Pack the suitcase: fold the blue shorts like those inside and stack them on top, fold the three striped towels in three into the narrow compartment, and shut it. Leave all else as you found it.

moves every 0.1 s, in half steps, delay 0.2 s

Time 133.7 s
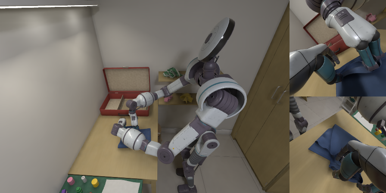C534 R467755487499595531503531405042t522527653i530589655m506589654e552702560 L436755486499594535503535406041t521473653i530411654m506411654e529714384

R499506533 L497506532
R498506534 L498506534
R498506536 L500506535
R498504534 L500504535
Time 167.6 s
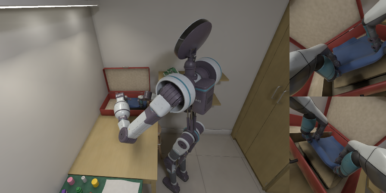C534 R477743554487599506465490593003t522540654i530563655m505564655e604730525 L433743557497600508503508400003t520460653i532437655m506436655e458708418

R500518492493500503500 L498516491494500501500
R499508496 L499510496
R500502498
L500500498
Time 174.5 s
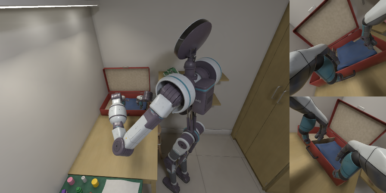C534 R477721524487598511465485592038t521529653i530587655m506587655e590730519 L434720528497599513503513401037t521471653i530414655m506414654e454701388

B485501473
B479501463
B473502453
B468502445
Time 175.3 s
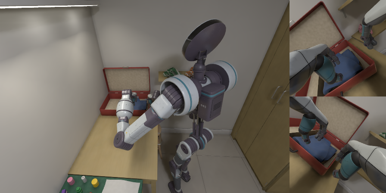C534 R512721530490598514490485598038t521529653i530587655m506587655e620730496 L470720544501599513477513403037t521471653i530414655m506414654e454701404

L500500498 B456504422
B456504422
B457504423
B458504426
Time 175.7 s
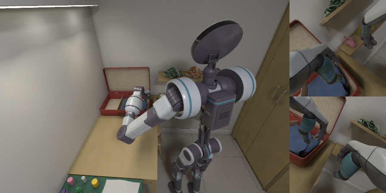C534 R544721527493598516513485598038t521529653i530587655m506587655e640730468 L507720550504599513455513412037t521471653i530414655m506414654e458701418

B461504431
B465503437
B469502444
L499502504500500498500 B473502453
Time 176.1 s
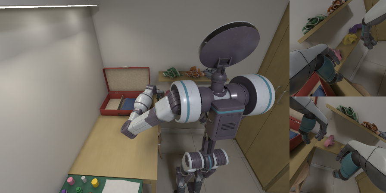C534 R571720517497598517534485593038t521529653i530587655m506587655e653730440 L540720548506599512438513423037t521471653i530414655m506414654e464701429

L500502502 B479501462
B485501473
B491500484
B496500494
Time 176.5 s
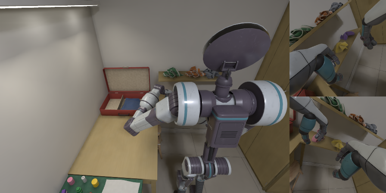C534 R584720510499598518544485588038t521529653i530587655m506587655e656730425 L557720544508599511429514431037t521471653i530413655m506414654e468701434

hold
hold
hold
hold
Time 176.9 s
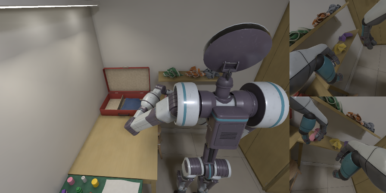C534 R586721509500598517546485588038t521529653i530587655m506587655e657730421 L559720544508599511428514432037t521471653i530413655m506414654e468701435

R502498500 L500496498i500499500m500499500
R515488507502498498500 L500482500502496498500t500504500i500496500m500495500
R531478515505496497500 L500468502505490497500t500507500i500492500m500492500
R551468522508494494500 L500454500505486495500t500510500i500490500m500490500
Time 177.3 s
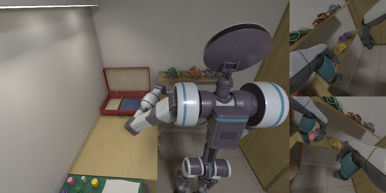C534 R587720510500598518545484588038t521529653i530587655m506587655e658730422 L559719544509599512429515431039t521472653i530412655m506412654e468701435

R564462527510492492500 L500444498508484494500t500511500i500489500m500489500
R573454533512490492500e573480521 L498434500510480492500t500512500i500489499m500489500
R577450534512490492500e579476522 L498432498510478492500t500512500i500489500m500489500
R577448534512490490500e578472517 L500430500510478492500t500511500i500489500m500489500
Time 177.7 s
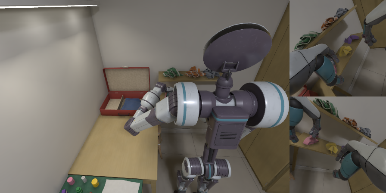C534 R600711516504597525539475589038t521529653i530587655m506587655e670727425 L559707544512597519439522424065t521484653i530399655m506399654e468701434

R577446534512490490500e575470515 L500428500510478492500
R575442533512490490500e575470513 L500428500508478492500m500496500
R573442531512490490500e574468510 L500430502508478494500
R573438531514490491500e574464508 L501428504509482496500
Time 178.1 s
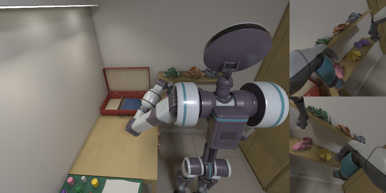C534 R617699523508594534530465589038t521529653i530587655m506587655e687720429 L559691544515595528455532417086t521495653i530389655m506388654e471703434

R573438531514490493500e575462504 L503428505511486496500
R571438530513490497500e572462500 L504430509509488498500
R569436530513490497500e571462495 L505428513509490498500
R569432530515490497500e569458493 L507428516509490498500
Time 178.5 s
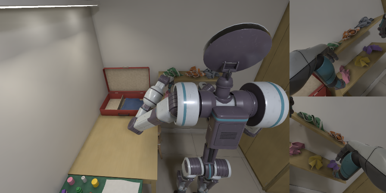C534 R633685531510589544521455587038t521529653i530587655m506587655e703712430 L560675546514592536466539414086t521495653i530389655m506388654e475703441

R568430527515490499500e568458491 L506430518509490498500
R566430527515490499500e566456490 L508430520509490498500
R562430526513490499500e562454489 L509430523509488498500
R556434525513490499500 L507438522509490498500
